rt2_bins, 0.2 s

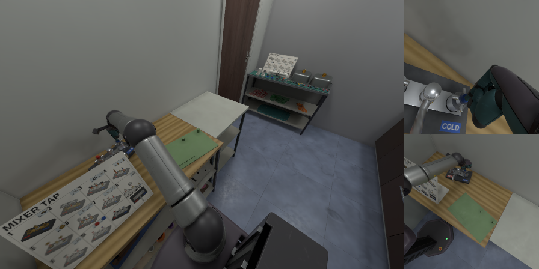R 815 -51 129, 1 1 -100, 100 6 1, 0, tips 21 44 80, 18 45 123, 6 43 74, -10 40 67, -22 39 60. Base. Camera -7 90 756, 46 -56 -68, -77 -64 0

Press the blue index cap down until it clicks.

0 130 128 138 128 128 128 255 128 128 128 128 127 128 128 128 128 128 128 128 128 128 128 128 128 128
